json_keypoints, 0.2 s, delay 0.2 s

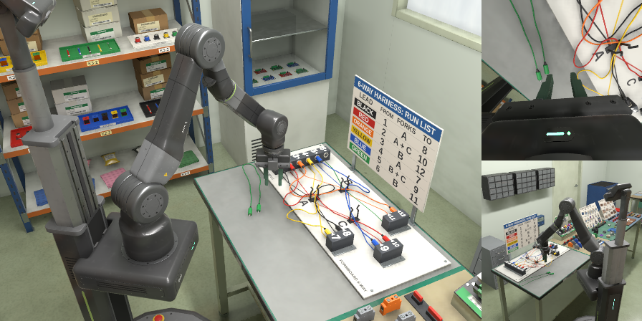R 374 345 114, 0 0 -100, 99 11 0, 34. Base. Camera 559 -887 1054, -19 80 -56, 98 21 -4
{"arm": {"points": [374.0, 344.9, 234.2, 347.6, 342.1, 114.1, 401.4, 347.9, 114.3]}, "base": [0.0, 0.0, 0.000]}

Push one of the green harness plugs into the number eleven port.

{"arm": {"points": [329.1, 326.4, 188.8, 303.2, 324.8, 68.9, 354.3, 327.1, 68.7]}, "base": [-0.1, 0.1, 0.000]}
